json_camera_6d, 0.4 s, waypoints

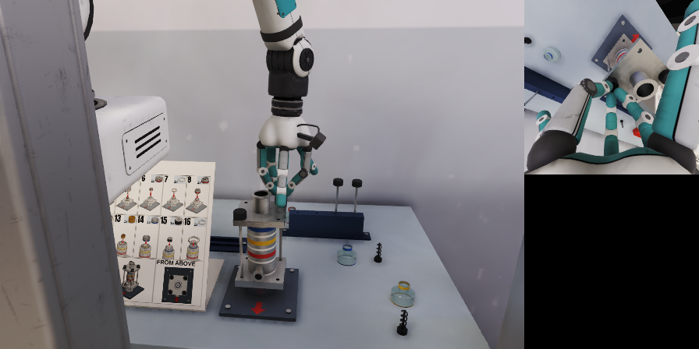R 39 28 797, -5 96 29, -93 -15 34, 6, tips 0 -11 147, 113 -37 129, 7 8 147, -7 9 147, -113 -37 129. Base. Camera 520, -1 -94 -34
{"arm": {"position": [0.039, 0.028, 0.797], "rotation": [-0.370, 0.251, -0.895, -0.928, -0.150, 0.341], "gripper": 0.006, "thumb": [0.000, -0.011, 0.147], "index": [0.113, -0.037, 0.129], "middle": [0.007, 0.008, 0.147], "ring": [-0.007, 0.009, 0.147], "little": [-0.113, -0.037, 0.129]}, "base": [0.000, 0.000, 0.000]}

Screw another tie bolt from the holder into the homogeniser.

{"arm": {"position": [0.039, 0.029, 0.798], "rotation": [0.458, 0.281, -0.843, -0.888, 0.088, -0.452], "gripper": 0.005, "thumb": [0.000, -0.011, 0.147], "index": [0.114, -0.037, 0.128], "middle": [0.007, 0.008, 0.147], "ring": [-0.007, 0.009, 0.147], "little": [-0.112, -0.037, 0.130]}, "base": [0.000, 0.000, 0.000]}
